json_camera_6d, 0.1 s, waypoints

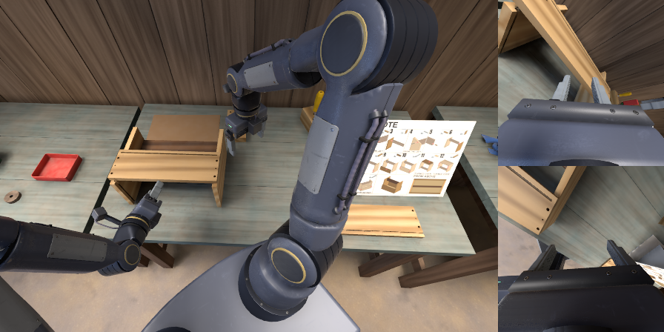R -6 -73 712, 0 57 83, 76 -53 37, 100. L -280 72 700, 4 -59 81, 66 -60 -46, 41. Base. Head -38 56. Camera 833, 0 -56 -83
{"right": {"position": [-0.006, -0.073, 0.712], "rotation": [-0.649, -0.628, 0.429, 0.761, -0.535, 0.367], "gripper": 0.100}, "left": {"position": [-0.280, 0.072, 0.700], "rotation": [-0.754, -0.547, -0.363, 0.656, -0.597, -0.462], "gripper": 0.041}, "base": [0.000, 0.000, 0.000], "head": [-0.655, 0.977]}

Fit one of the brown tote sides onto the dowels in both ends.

{"right": {"position": [-0.002, -0.071, 0.713], "rotation": [-0.608, -0.655, 0.449, 0.794, -0.501, 0.345], "gripper": 0.100}, "left": {"position": [-0.279, 0.075, 0.706], "rotation": [-0.850, -0.421, -0.315, 0.525, -0.630, -0.573], "gripper": 0.041}, "base": [0.000, 0.000, 0.000], "head": [-0.653, 0.977]}
